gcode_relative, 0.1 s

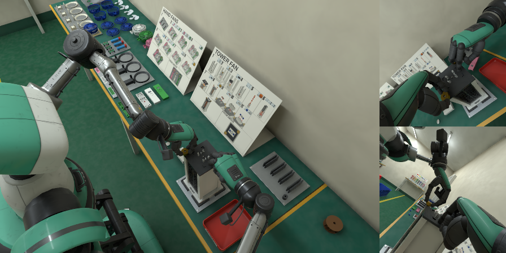R 482 -142 240, 0 72 -70, 0 70 72, 0, tips 21 44 80, 17 48 124, 6 43 75, -10 40 66, -22 39 59. L 435 -59 256, 1 1 -100, -100 8 -1, 16, tips 17 -31 124, 24 -61 126, 6 -63 125, -10 -40 63, -21 -40 57. Base. Camera 214 -474 985, 31 53 -79, 84 -55 -4

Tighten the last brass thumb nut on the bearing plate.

T2 G91 G1 X1.1 Y0.0 Z0.5 A0.2 B0.0 C-10.3 S1.1
T2 M100 (thumb) -0.3 -1.7 -0.5
T2 M100 (middle) -0.9 1.3 -0.1
T2 M100 (ring) 0.0 0.0 -0.9
